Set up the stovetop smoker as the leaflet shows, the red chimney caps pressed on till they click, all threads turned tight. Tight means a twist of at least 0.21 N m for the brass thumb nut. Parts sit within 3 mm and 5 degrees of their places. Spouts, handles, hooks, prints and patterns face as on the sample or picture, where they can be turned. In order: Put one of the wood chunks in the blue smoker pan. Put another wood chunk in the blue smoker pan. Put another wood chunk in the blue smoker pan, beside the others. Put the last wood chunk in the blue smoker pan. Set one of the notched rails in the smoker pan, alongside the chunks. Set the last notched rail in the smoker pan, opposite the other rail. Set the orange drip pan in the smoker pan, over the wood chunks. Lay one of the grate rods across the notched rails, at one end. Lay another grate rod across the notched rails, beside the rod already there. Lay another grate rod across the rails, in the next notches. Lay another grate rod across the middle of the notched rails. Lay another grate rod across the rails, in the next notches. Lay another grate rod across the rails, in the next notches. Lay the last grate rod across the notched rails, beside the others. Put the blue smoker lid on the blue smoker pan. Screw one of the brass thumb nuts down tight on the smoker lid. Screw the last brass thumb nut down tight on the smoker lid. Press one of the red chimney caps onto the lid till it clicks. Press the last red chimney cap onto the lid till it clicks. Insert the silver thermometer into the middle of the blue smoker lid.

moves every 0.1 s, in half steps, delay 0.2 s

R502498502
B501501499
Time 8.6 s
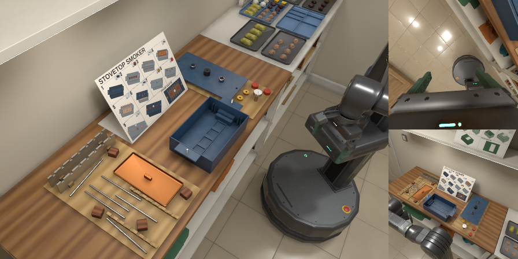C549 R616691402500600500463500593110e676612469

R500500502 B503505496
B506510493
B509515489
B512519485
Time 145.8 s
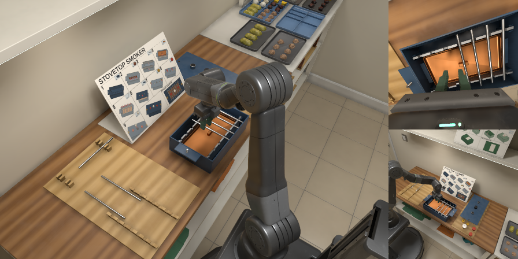C549 R522733456500600500574500568024e545619385

R395506473500536500500
R395506473502536502500
R395506473502536502500
R395506473500536502500
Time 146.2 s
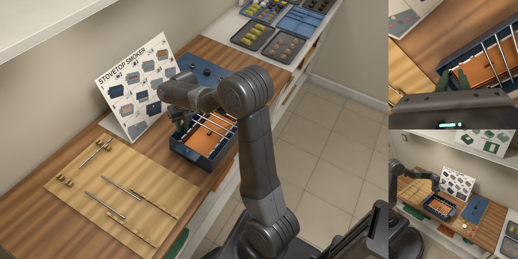C549 R502734451501600500588499548024e535622384

R397506475500538502500
R397508475500538502500
R395506473500536500500
R395506473500536500500
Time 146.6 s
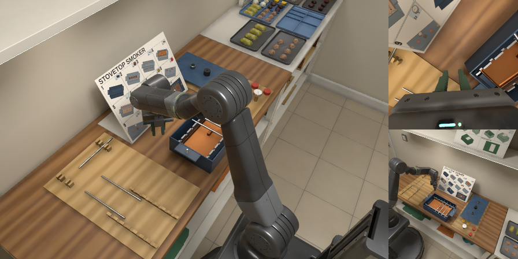C549 R476736446500600500598500519024e523627384

R397506473500536502500
R397506473500536502500
R395506473502536502500
R395506475502538500500
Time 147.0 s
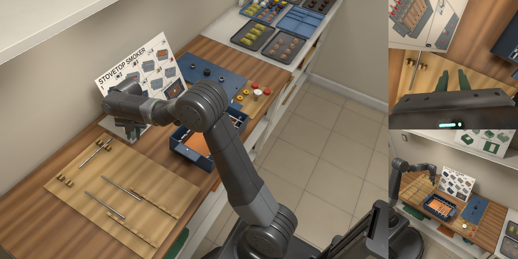C549 R453738440501600500600499492024e511634383

R397508475500536500500
R401512476500534502500
R409516476500532502500
R434524482500526502500
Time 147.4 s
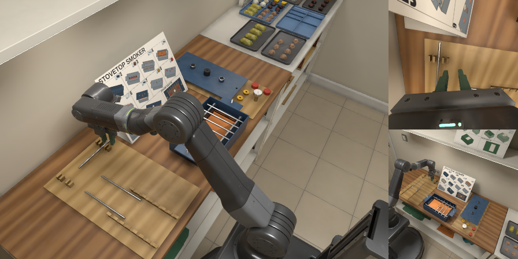C549 R430740435501600500594499465024e497645382

R459532489500518502500
R482528496
R496522499500502500500
R502510500
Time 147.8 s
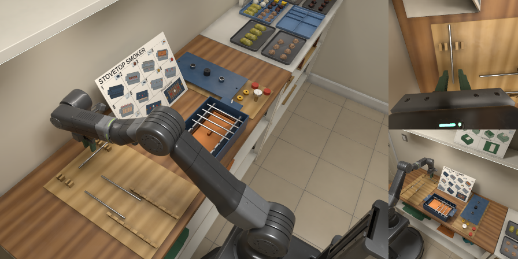C549 R415745431501600500585499447024e487657381

hold
hold
hold
hold
R504500501
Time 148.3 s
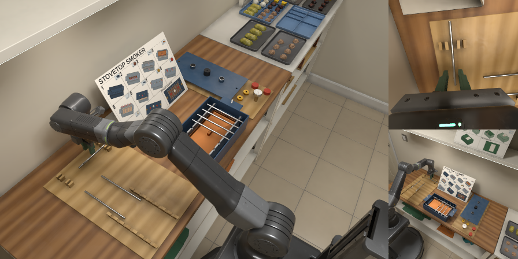C549 R414748431501600500584499446024e486659381

hold
R504498501
hold
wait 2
R502512498502502500500
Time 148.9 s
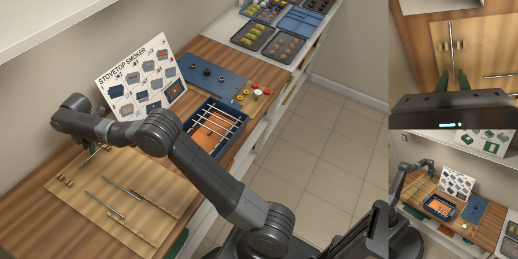C549 R415748431501600500584499446024e486658381

R502528498
R502536498
R502534500
R502528500500500502500
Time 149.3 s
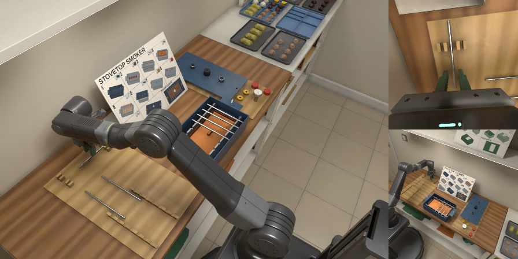C549 R415752431501600501584500445024e486659381

R502520498
R502510498
hold
hold
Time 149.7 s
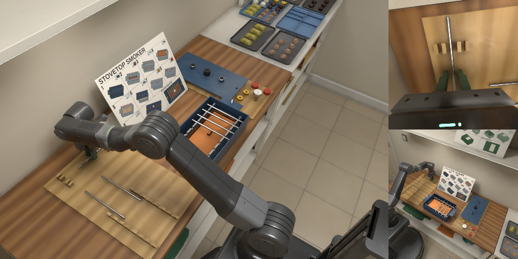C549 R415758431500600500584500445024e485662382

R502498500500500500476
hold
hold
hold
hold
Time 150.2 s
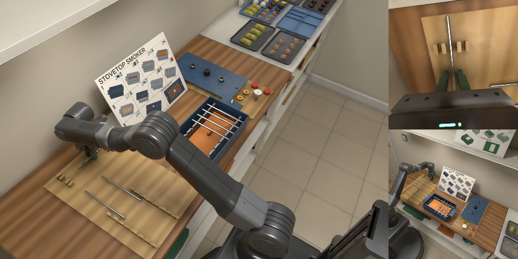C549 R415758431500600500584500446011e484662382

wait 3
R507482495
R514464491500496500500
R532448483500486500500
R553442473500476500500
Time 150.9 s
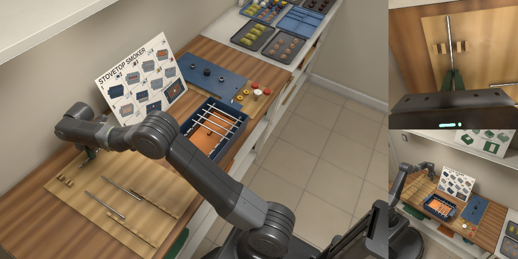C549 R415757431500600500584500445007e485661382

R568438468500470500500
R575438467500464500500
R580442472500462498500
R584446480500462498500
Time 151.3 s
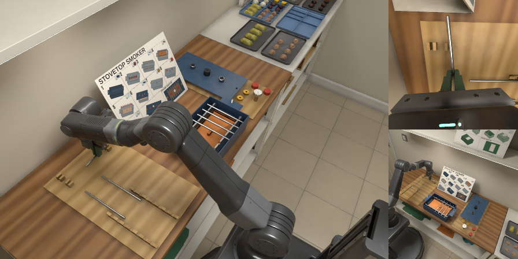C549 R423747427500600500590501457007e494647378

R588450491498462498500
R592454502498462500500
R597462515500462500500
R601468526500462500500
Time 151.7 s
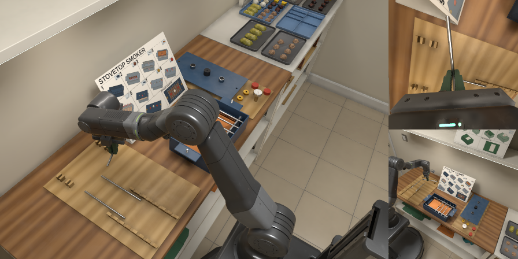C549 R443734421500600500599500487007e509632373

R603472533500462498500
R603478537500462498500
R602482539500462500500
R604488541500464500500
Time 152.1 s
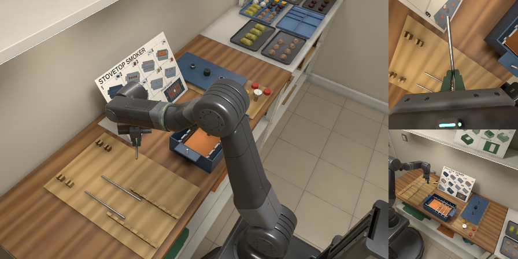C549 R461728425499600500599501512007e524622372

R604492541500464498500
R604498541502462498500
R602504541502462498500
R602510539500462500500
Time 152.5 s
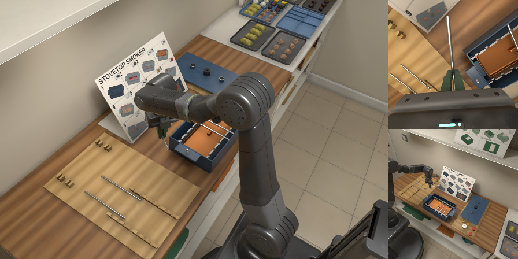C549 R484725434499600500592501539007e536618373

R603516535500462500500
R601518532500462498500
R598520532502464498500
R590524530502466500500
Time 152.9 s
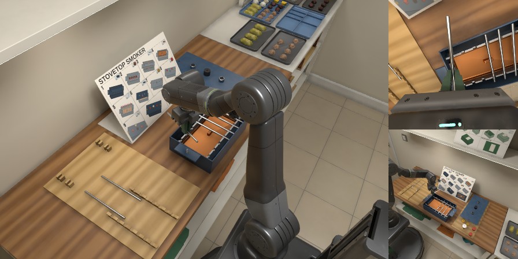C549 R508727444499600500575501566007e544616376

R575524522500476500500
R556522514500488498500
R531520507
R510520500
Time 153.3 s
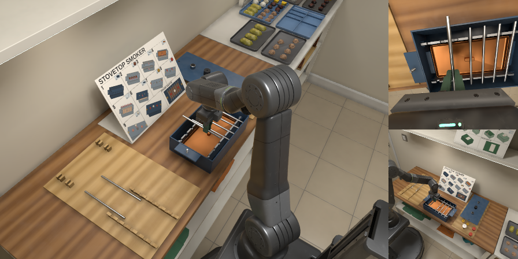C549 R527732450499600500557501582007e549617380

R500512498
hold
hold
hold
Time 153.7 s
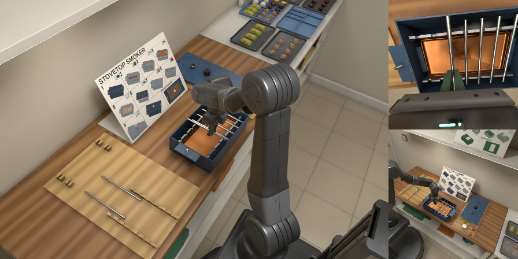C549 R532737451500600500556500583007e549618383

hold
R498498498
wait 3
R498512498
R498526498
R500536498
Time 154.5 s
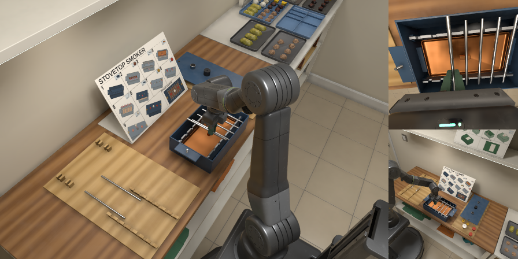C549 R531737451500600500556500583007e549618383

R500538498
R500530498
R500520498500500500510
R500510498
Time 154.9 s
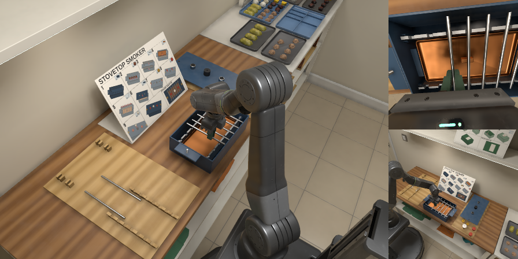C549 R531745451500600500556500583007e547620387

R500502498
hold
hold
hold
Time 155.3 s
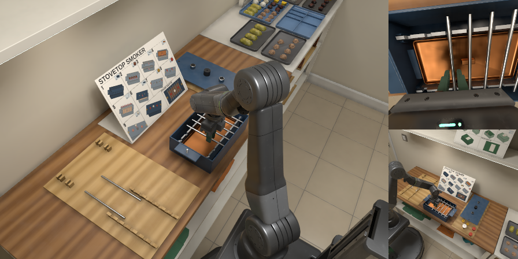C549 R531747451500600500556500583017e546621389

R500480498502500500507
R497462495
R482444488
R462440477500498500500
R435456461
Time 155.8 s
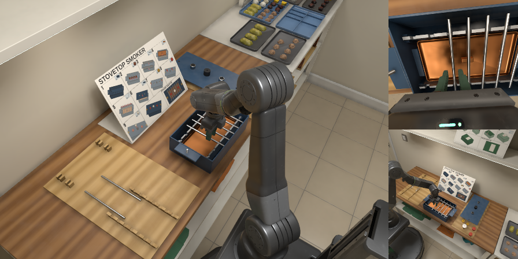C549 R531743451500600501556500583024e547619386

R415478449
R406496445
R406504445498498502500
R405508447
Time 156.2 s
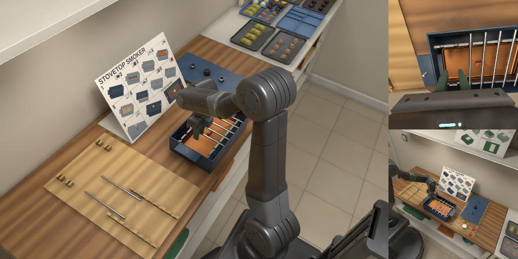C549 R515734442500600501555499583024e546616377

R405508447
R406510445500498500500
R406510445
R405508447
